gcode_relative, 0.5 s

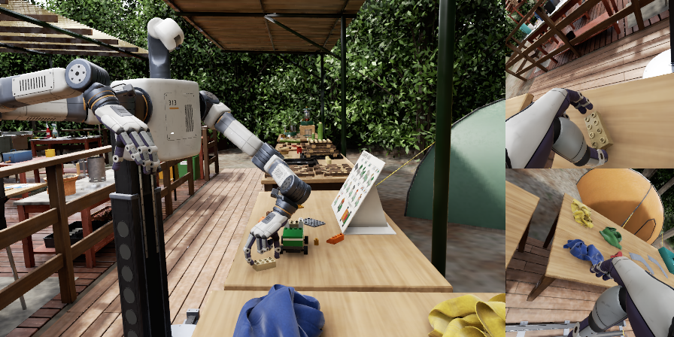R 359 -450 356, 0 0 -100, 100 0 0, 96, tips 15 -12 123, 21 106 124, 4 106 125, -13 107 122, -28 104 102. L 474 -82 33, 0 0 -100, 60 80 0, 72, tips 15 -4 125, 23 -91 126, 6 -91 125, -10 -40 66, -21 -39 59. Base. Camera 985 -1054 468, -48 87 -15, 88 48 -4

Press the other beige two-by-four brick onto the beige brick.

T2 G91 G1 X-0.3 Y0.2 Z-8.0 A0.0 B0.0 C0.0 S75.7
T2 M100 (thumb) -0.1 5.8 -0.5
T2 M100 (index) -0.1 -3.4 0.0
T2 M100 (middle) 0.0 -2.7 0.5
